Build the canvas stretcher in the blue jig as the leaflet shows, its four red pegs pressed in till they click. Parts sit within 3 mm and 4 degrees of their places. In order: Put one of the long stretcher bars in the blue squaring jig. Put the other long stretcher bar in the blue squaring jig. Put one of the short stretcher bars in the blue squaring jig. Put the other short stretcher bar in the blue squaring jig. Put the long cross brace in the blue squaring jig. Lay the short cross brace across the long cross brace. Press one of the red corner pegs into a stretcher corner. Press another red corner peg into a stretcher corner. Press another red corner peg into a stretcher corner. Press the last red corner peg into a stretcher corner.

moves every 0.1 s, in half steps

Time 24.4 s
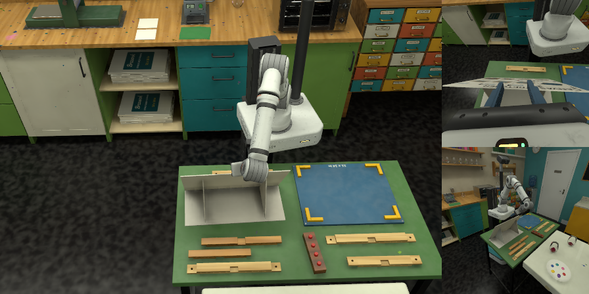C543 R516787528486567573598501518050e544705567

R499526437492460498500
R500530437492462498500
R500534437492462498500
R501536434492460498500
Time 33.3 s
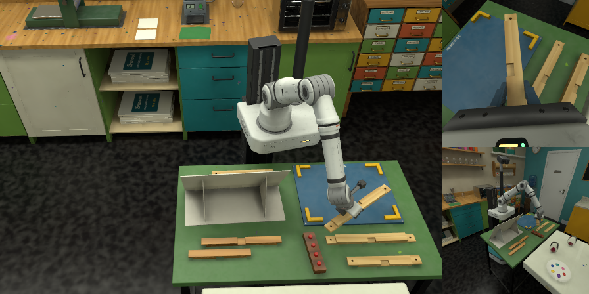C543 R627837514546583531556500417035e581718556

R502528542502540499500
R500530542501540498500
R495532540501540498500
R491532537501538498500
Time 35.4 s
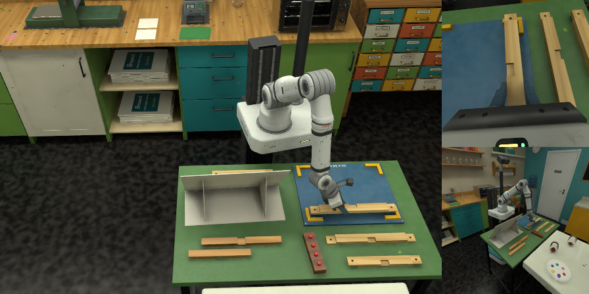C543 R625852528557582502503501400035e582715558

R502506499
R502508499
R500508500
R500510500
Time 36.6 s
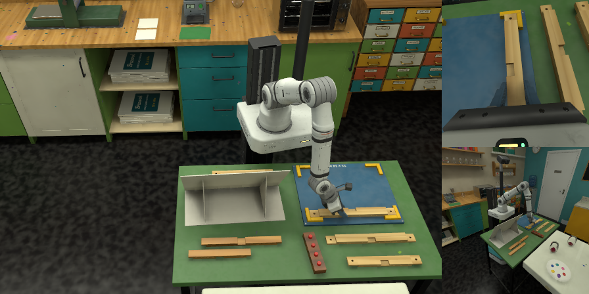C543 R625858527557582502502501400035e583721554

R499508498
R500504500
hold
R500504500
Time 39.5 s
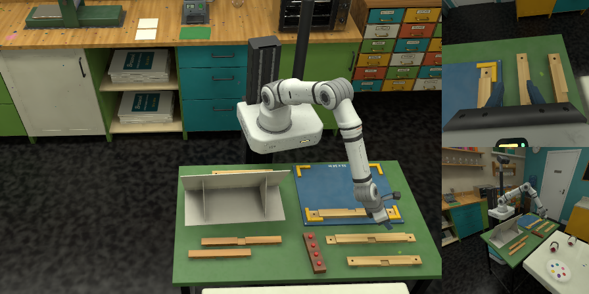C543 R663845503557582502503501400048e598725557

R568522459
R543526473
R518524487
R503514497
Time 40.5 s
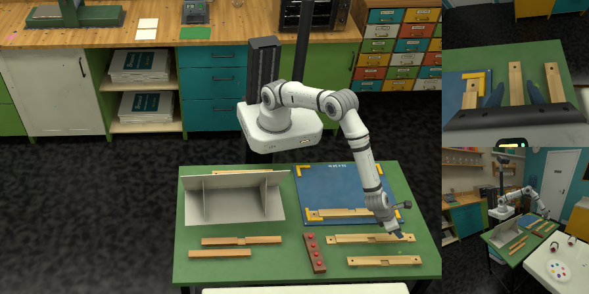C543 R671851499557582502502500400048e604735554

R500508500
R500516500
R500530500
R500538500
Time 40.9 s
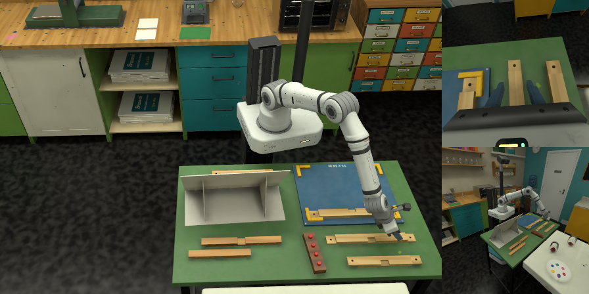C543 R671855499557582502502500400048e605737553

R500540500
R500532500
R499524502
R499516502
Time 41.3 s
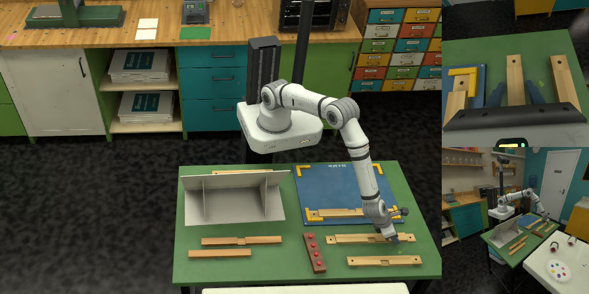C543 R671861499557582502502500400048e606742551

R500510500
R500504500
hold
hold
hold
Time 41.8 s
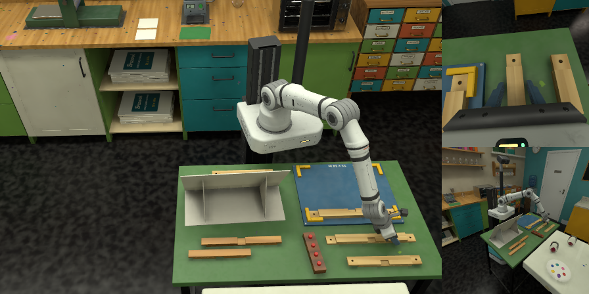C543 R671862499557582502502500400048e606743550

R500500500502500501472
hold
R500500500500500500500
hold
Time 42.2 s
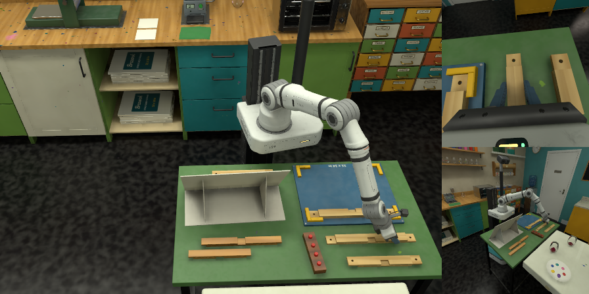C543 R671862499557582502502501400036e606743550

hold
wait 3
R500486500
R499472502
R498454508
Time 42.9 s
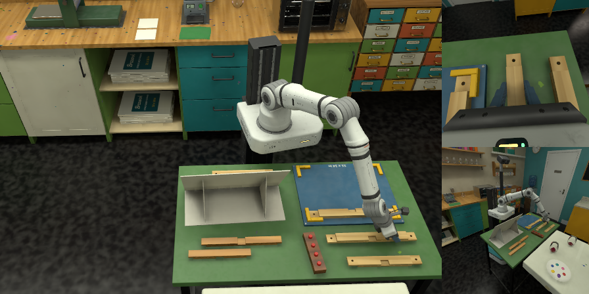C543 R671860499557582502502501400036e606741551

R496442522
R491442552
R487452582
R485468602
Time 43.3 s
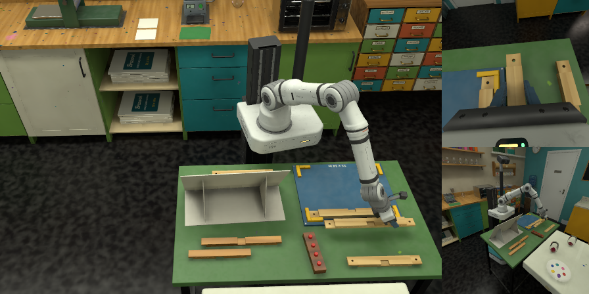C543 R669848511557582501502500400036e604728558

R483478608
R482486611
R482488611
R482492611
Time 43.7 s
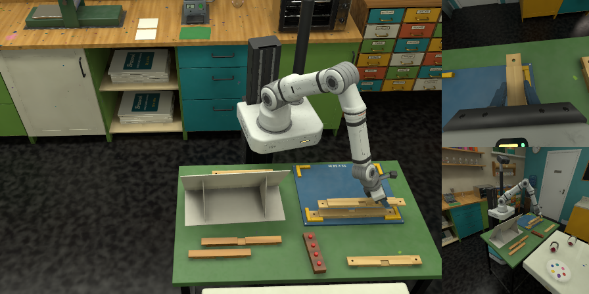C543 R665845534557582501502500400036e604716568

R482494611
R482496611
R484498614
R484500614
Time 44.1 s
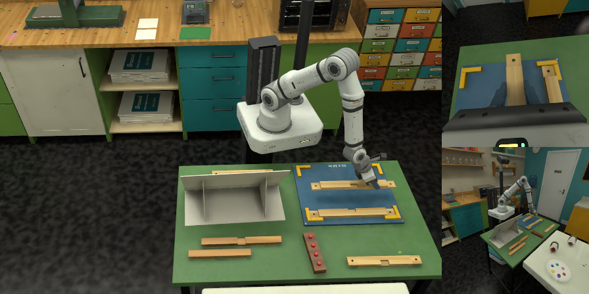C543 R662844557557582502502500400036e605709579

R482502611
R482506611
R483512610
R486520600
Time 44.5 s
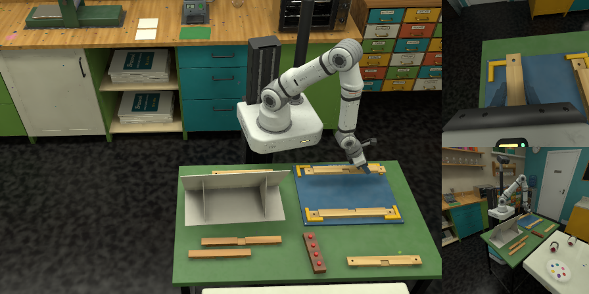C543 R658846580557582502502500400036e610705588

R488528584
R493532554
R495530526
R498518508
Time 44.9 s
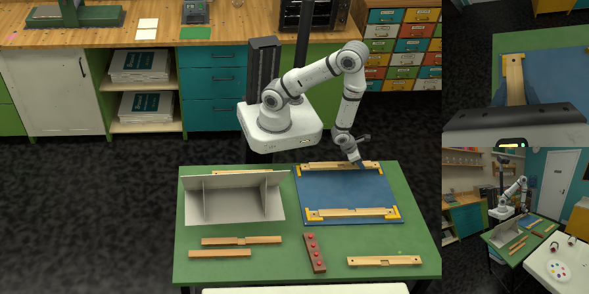C543 R657852589557582502502501400036e618710592

R498506501499498502500
R500498500
hold
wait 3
R500502500500502500500
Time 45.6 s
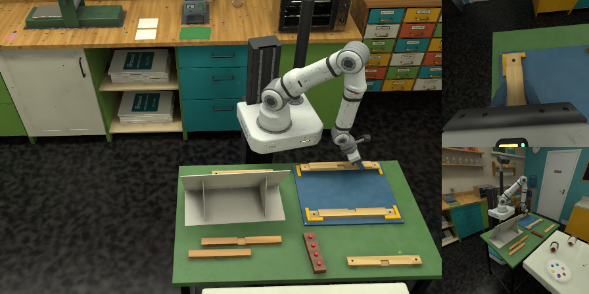C543 R657852589556583502503500400036e618710592

R501504498
R501508498
R501510498
R500512500
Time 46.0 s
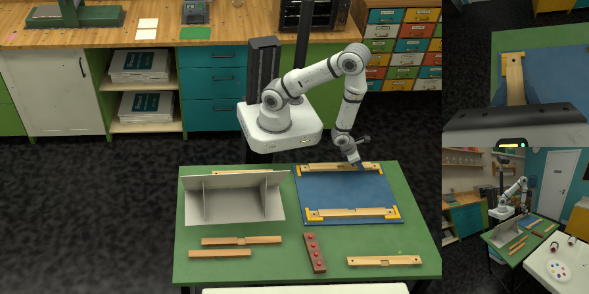C543 R657854589557582502502500400036e620712591

R500512500
R500510500
R500510500
R500510500
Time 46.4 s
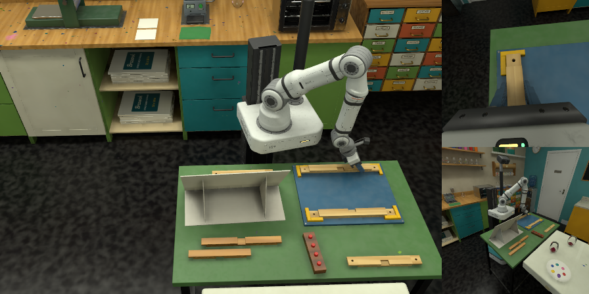C543 R657856589557582502502500400036e621714590

R499512502
R499512502
R499510502
R500508500
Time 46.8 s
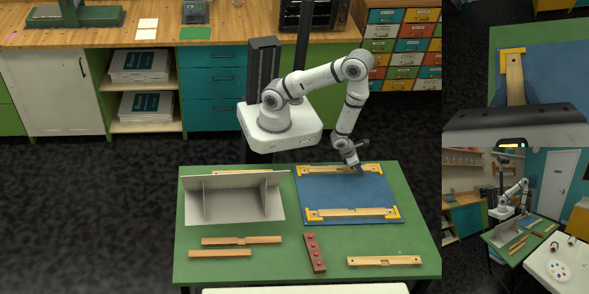C543 R657859589557582502502500400036e623717589

R500506500
hold
hold
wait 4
R500502500500500500513
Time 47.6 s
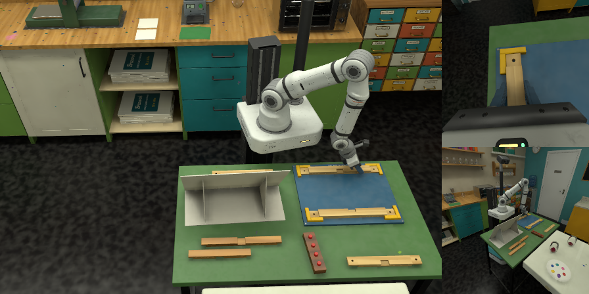C543 R657859589557582502502501400036e624717588

R500500500
hold
hold
hold
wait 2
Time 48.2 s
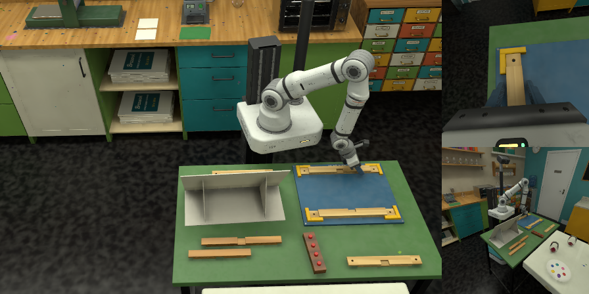C543 R657859589557582502502501400049e624717588

R500488500
R499474498
R496460484501500498500
R495454465
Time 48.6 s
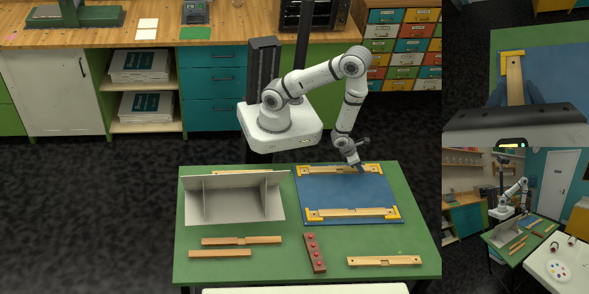C543 R657854588557582502502501400049e620713589

R492458435501500498500
R490466414499500498500
R486476398499502496500
R487482392
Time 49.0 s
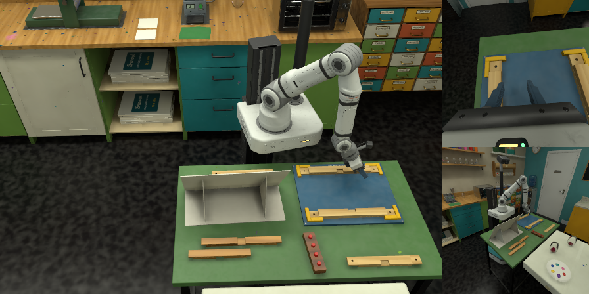C543 R655847572559581502502501400049e608707583

R486488390501500498500
R487490388499500498500
R487492388499500496500
R486494390
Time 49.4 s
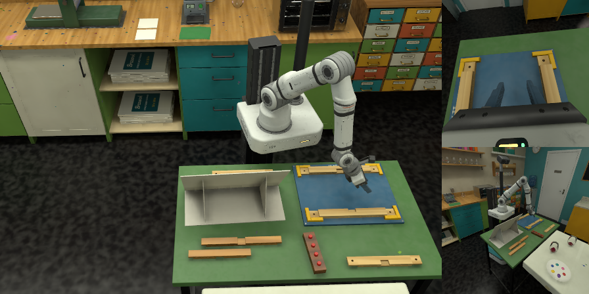C543 R652845549561579502502501400049e599710573

R486496390501500498500
R486496390499500498500
R486496390499502498500
R486496390499502496500
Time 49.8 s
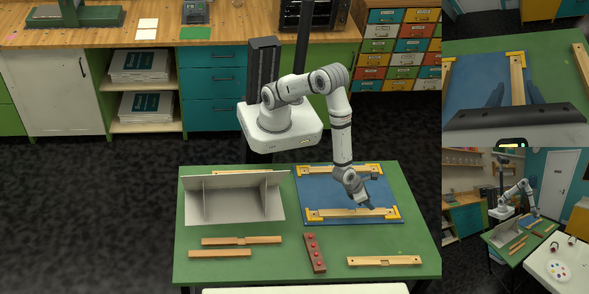C543 R649844526562578502502501400049e593715563

R486498390
R486500390499500498500
R486500390499500498500
R486502390499500496500
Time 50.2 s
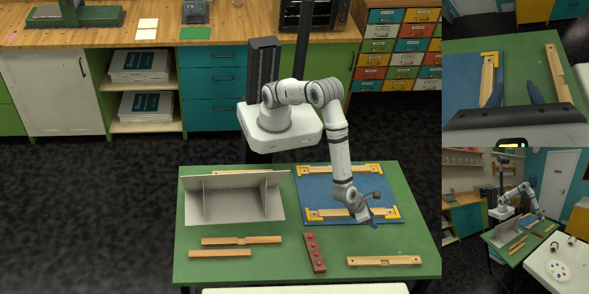C543 R646844503564577502502501400049e589723554

R486504390
R487508392499502496500
R489512401
R490518414
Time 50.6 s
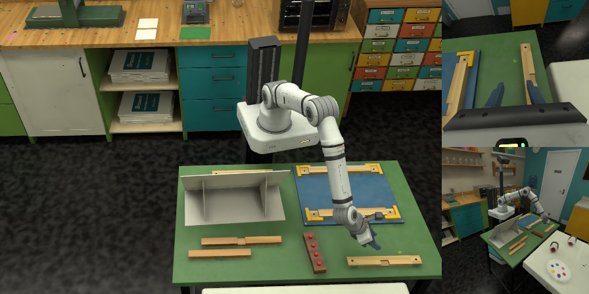C543 R644846481566575502502501400049e585737544

R493522440499500498500
R497522468
R499514489
hold
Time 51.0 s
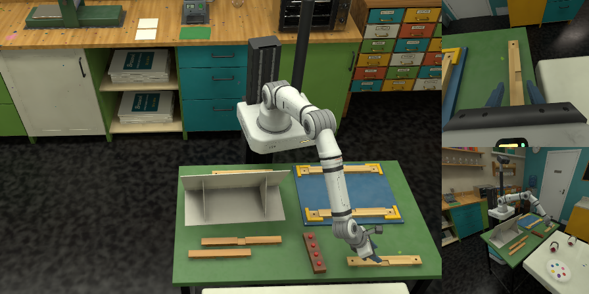C543 R643850472567575502502501400049e584745540

hold
hold
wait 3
R501506502
R503516503
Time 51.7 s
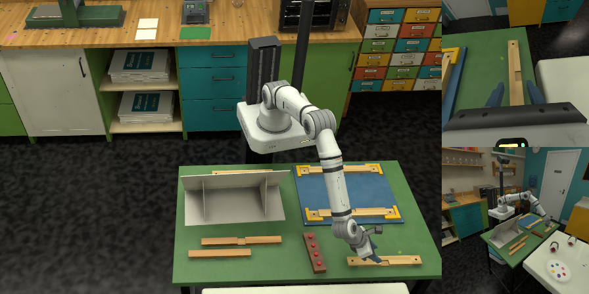C543 R643851472567575501502500400049e584746540

R504532501
R502540501
R502538501501500498500
R502532501
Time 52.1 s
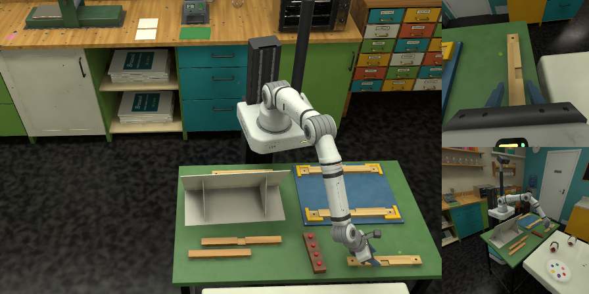C543 R643857473567575501502500400049e585751538

R500526500
R500520500
hold
R500502500
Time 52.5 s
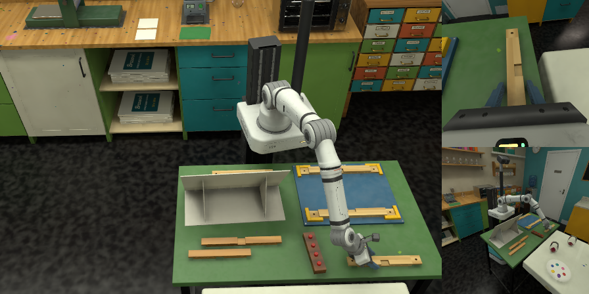C543 R643862472567574501502501400049e585754537

hold
hold
R500498500500500500472
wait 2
R499500502
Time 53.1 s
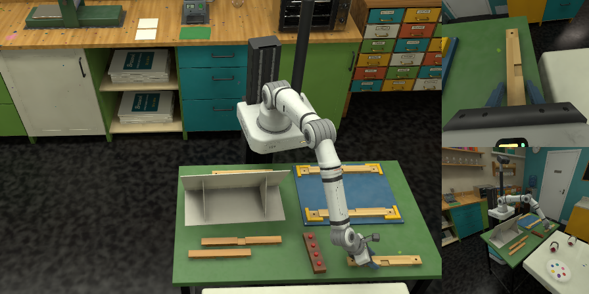C543 R643862472567574501502501400049e585754537

hold
hold
hold
hold
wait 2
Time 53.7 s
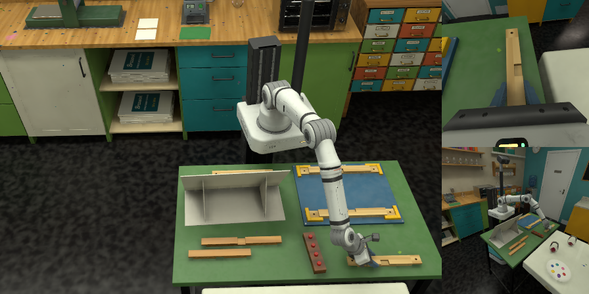C543 R643862473567574501502501400035e585754537

R500488500
R500474500
R499456502500494500500
R498446506500486500500
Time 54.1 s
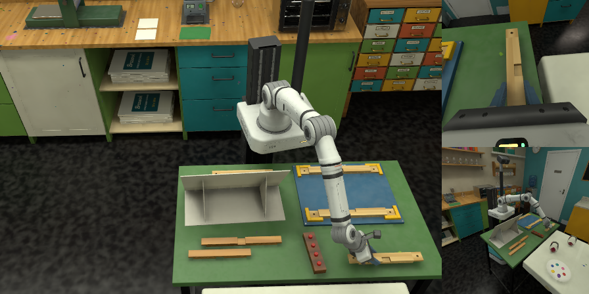C543 R643856473567574503504500400035e585751538

R499450512500476500500
R497458516500468500500
R496470520502464501500
R496478522502462501500
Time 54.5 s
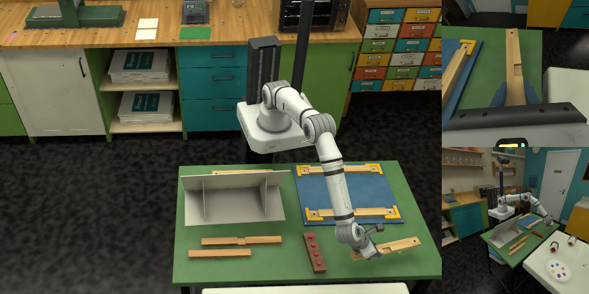C543 R643848476564574519527501404035e585749539

R495484524500462500500
R495486526500462500500
R495488526500462500500
R495490524500462500500
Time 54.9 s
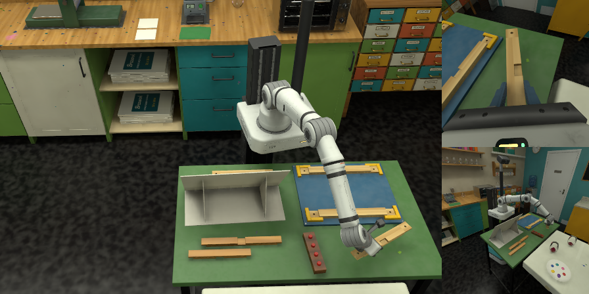C543 R642846481557575535552501415035e586753538

R495492524501462498500
R493494525501464498500
R493494525500464500500
R493492525500462500500
